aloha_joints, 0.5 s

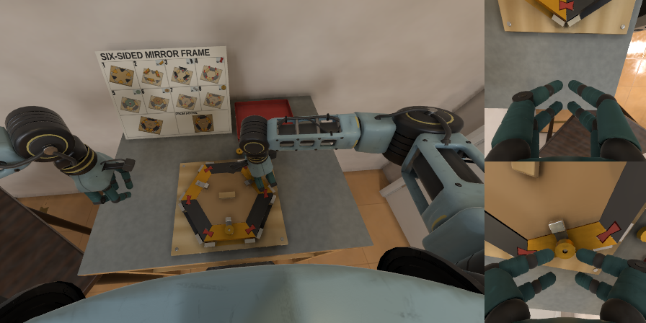R joints 74 30 -97 108 68 -89 66, 400 -90 43, 4 -15 -99, 97 26 0, 25, tips 18 -21 109, 19 21 109, -19 21 109, -19 -21 109. L joints 117 84 -124 135 -93 83 -128, 340 290 140, 0 0 -100, -100 -1 0, 7, tips 19 12 131, 19 -11 131, -19 -12 131, -19 11 131. Torso joints 752. Base. Head -5 58. Camera 122 -5 588, 53 -5 -85, -9 -100 0
[2.044, 1.460, -2.166, 2.360, -1.626, 1.443, -2.240, 0.06, 0.019, 0.012, 0.131, 0.019, -0.011, 0.131, -0.019, -0.012, 0.131, -0.019, 0.011, 0.131, 1.294, 0.520, -1.685, 1.881, 1.194, -1.548, 1.148, 0.23, 0.018, -0.021, 0.109, 0.019, 0.021, 0.109, -0.019, 0.021, 0.109, -0.019, -0.021, 0.109, 0.752, 0.000, 0.000, 0.000, -0.088, 1.012]

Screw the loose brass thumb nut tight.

[2.046, 1.460, -2.164, 2.360, -1.623, 1.446, -2.241, 0.07, 0.019, 0.012, 0.131, 0.019, -0.012, 0.131, -0.019, -0.012, 0.131, -0.019, 0.012, 0.131, 1.421, 0.552, -1.824, 1.945, 1.160, -1.301, -0.050, 0.23, 0.018, -0.021, 0.109, 0.019, 0.021, 0.109, -0.019, 0.021, 0.109, -0.019, -0.020, 0.108, 0.751, 0.000, 0.000, 0.000, -0.088, 1.012]
